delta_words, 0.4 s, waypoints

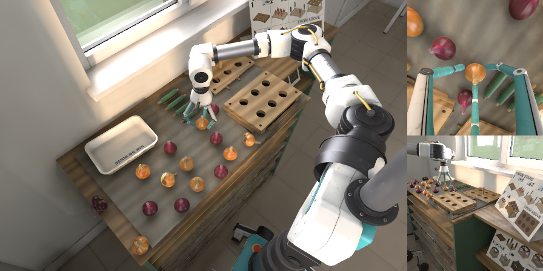R -18 924 689, 0 100 0, -72 0 69, 59, tips 0 -36 199, 31 18 199, -31 18 199. Base. Camera 969, -1 83 56, 100 1 0

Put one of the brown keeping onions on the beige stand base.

R down 8 near 1 tipaway 0 open 7t500497501i503502501m497502501 B500500500
